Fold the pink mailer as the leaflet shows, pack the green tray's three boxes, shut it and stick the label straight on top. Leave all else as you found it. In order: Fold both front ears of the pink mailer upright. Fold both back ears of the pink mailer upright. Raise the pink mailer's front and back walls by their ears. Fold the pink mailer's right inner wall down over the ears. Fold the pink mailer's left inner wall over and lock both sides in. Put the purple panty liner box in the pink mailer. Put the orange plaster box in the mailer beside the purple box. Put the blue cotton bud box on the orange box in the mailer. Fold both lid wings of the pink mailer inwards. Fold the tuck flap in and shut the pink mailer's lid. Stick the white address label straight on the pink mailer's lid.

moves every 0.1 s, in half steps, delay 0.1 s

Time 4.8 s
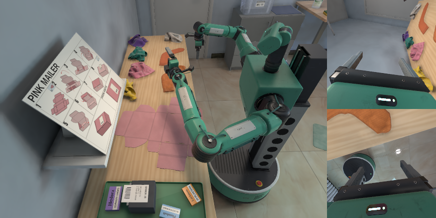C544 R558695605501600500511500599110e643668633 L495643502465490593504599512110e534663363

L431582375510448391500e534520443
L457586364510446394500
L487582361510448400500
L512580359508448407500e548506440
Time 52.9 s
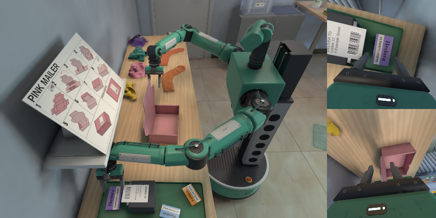C544 R476688496495591458600501490050e535644594 L431721347500593462400500499076e524668359

L501520499500502500497e494508511
L500542497500504500496e493514510
L500550497
L501534499500500500497
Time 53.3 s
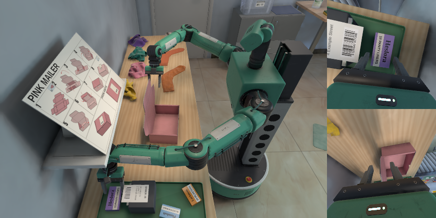C544 R476688496495591458600501490050e535644594 L430727346500593462400500501072e524669359

R504498502 L504516502
L503502503
hold
L503496503500500500497
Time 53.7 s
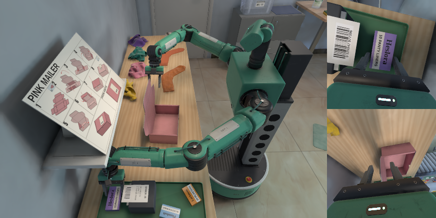C544 R477688496495591458600501490050e535644594 L430730346500593462400501501069e524671360

L503496503500500500496
hold
L503498500499500501497
hold
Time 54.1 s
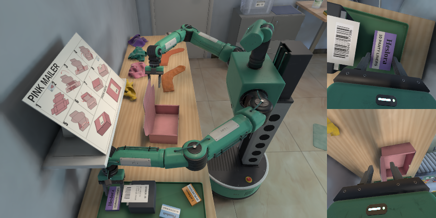C544 R477688496495591458600501490050e536644594 L430730346500593462400501501062e524671360

L503498500500500500497
hold
L503498503
L503494503
L503472503500504503500
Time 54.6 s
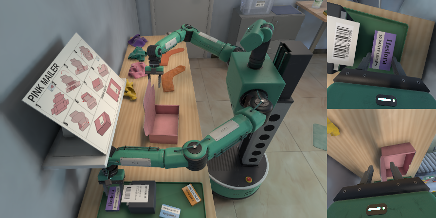C544 R477688496495591458600501490050e535644594 L430730346500593462400500501060e524671360

L501450501497510506500
L501444501493520510500
L503450503490528512500
L506454506487532512500
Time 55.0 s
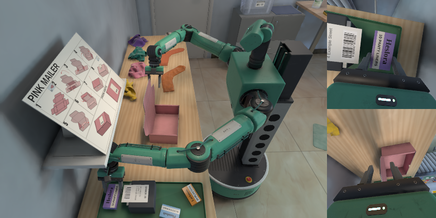C544 R477688496495591458600501490050e535644594 L430722346493591460400496509060e527668355

L505456509486532511500
L504472507491520508500
L503488503497506503500
hold
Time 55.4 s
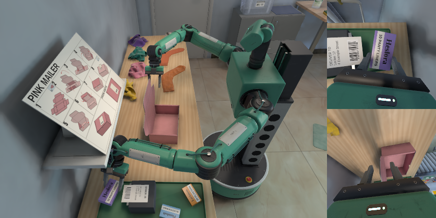C544 R477688496495591458600501490050e535644594 L431715347477587456405490530060e534665347

hold
L508478509493512504500
L515458516484526509500e528482474
L522448520481532512500
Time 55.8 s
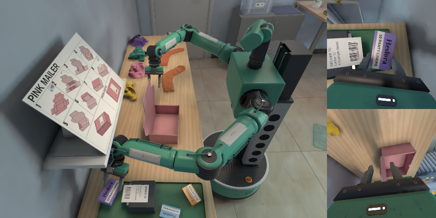C544 R476689495495591459600501490050e535644594 L431713348475586455406490534060e535665346

L528448526481532509500
L533448532480530508500
L537448536479530509500
L547444544477530508500
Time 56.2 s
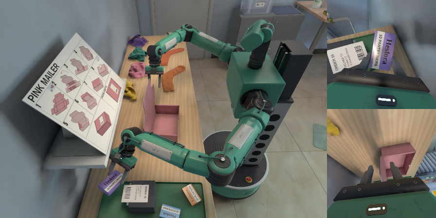C544 R477688495495591458600501490050e536644594 L435704352459577452416489554060e544661338

L555444550477528505500
L565446557477526505500e532482481
L571450563479524504500
L573454568480520502500
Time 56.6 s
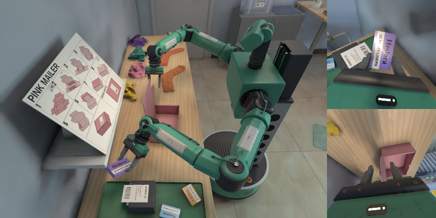C544 R477688496495591458600501490050e535644594 L448691364443565450433497574060e553659332

L576460571482518501500
L576464574483518500500
L574470576486516497500
L573476580489514497500e481478515
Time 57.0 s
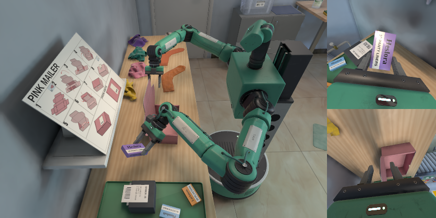C544 R477688496495591458600501490050e535645594 L464682379434557451445507583060e556656331

L573482585490514495500e473476521
L570490588492512494500e461472532
L567498591492512491500
L560506595495514489500
